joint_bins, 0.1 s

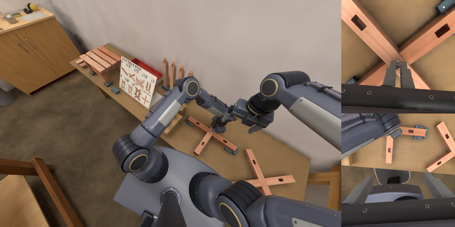R joints -46 3 -20 112 -18 75 37, 330 -148 425, 0 0 -100, -10 -100 0, 100. L joints -21 83 23 72 -55 53 10, 454 -137 81, 0 0 -100, -87 -49 0, 8. Torso joints 579. Base. Camera 35 25 856, 47 20 -86, 40 -92 0

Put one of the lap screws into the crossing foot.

128 128 128 128 128 128 128 232 128 129 128 127 128 127 128 0 128 128 128 128
